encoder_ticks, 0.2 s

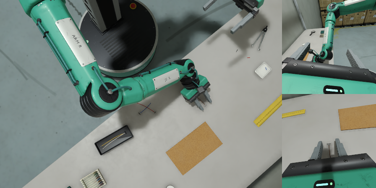R joints 84 11 -124 88 19 -62 -66, 704 -6 28, 81 5 -58, 6 -100 0, 38. L joints 26 26 -4 119 -78 82 -53, 496 130 325, 4 -98 -20, -96 1 -27, 110. Torso joints 678. Camera 591 -264 1005, -9 7 -99, 63 78 0
3000,2176,642,3049,2262,1348,1299,38,2339,2342,2007,3407,1160,2986,1450,110,678

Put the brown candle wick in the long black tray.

2993,2168,646,3033,2262,1345,1304,38,2339,2342,2007,3407,1160,2986,1450,110,678
